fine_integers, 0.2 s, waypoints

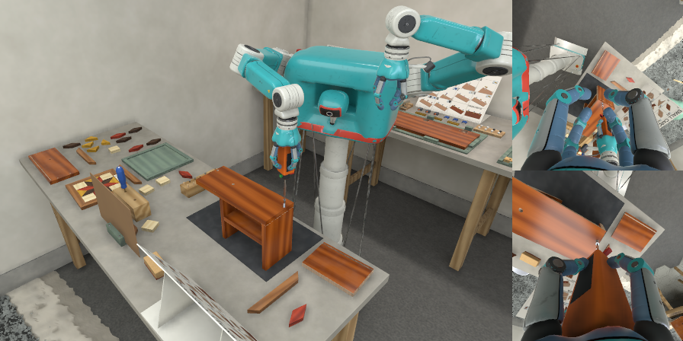R 507 -3 391, 0 0 -100, 51 86 0, 35, tips 0 -25 122, 26 0 122, 0 23 122, -22 0 122. L 381 242 588, 1 0 -100, 44 90 0, 29, tips 0 21 123, 22 0 123, 0 -21 123, -22 0 123. Base. Camera 1391 413 967, -73 -43 -52, -50 87 -2
50685,-278,39128,8248,30286,-19,3470,0,-2540,12161,2647,0,12212,0,2270,12221,-2179,0,12219,38135,24175,58761,7030,30493,-4,2944,0,2150,12287,2167,0,12320,0,-2135,12335,-2171,0,12332,0,0,0

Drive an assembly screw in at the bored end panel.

50690,-348,38092,8306,30341,-126,1984,0,778,9952,-1755,-100,8715,-300,-2132,8225,2116,-100,8676,38292,24196,58712,7031,30506,-9,2926,0,2120,12293,2188,0,12324,0,-2146,12332,-2192,0,12336,8,0,-1
